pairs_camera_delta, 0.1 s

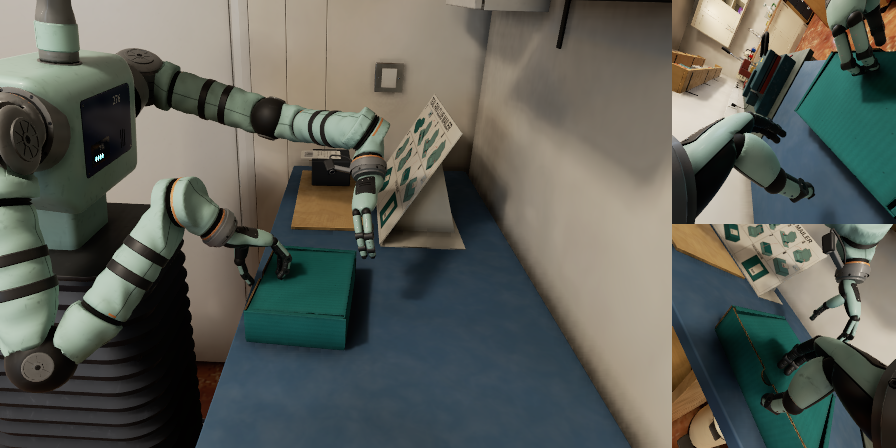R -123 90 884, 15 88 46, 94 -28 22, 38, tips 13 13 104, 18 64 105, 3 64 105. L 57 33 880, 17 94 30, 15 -33 93, 70, tips 13 2 104, 17 -80 105, 3 -81 105. Base. Camera 1382, 2 -91 -42

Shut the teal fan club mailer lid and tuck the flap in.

R: position x=+2 y=-4 z=-4 rotation rx=-0.3 ry=-1.1 rz=-0.1 grip=-1 thumb thumb_x=+0 thumb_y=+2 thumb_z=+0 index index_x=+0 index_y=+0 index_z=+0 middle middle_x=+0 middle_y=+1 middle_z=+1 | L: position x=-2 y=-7 z=+9 rotation rx=+0.7 ry=+1.4 rz=+0.7 grip=-9 thumb thumb_x=+0 thumb_y=-8 thumb_z=+0 index index_x=+0 index_y=+7 index_z=+0 middle middle_x=+0 middle_y=+6 middle_z=+0 | base forward=+0 left=+0 turn_left=+0.0
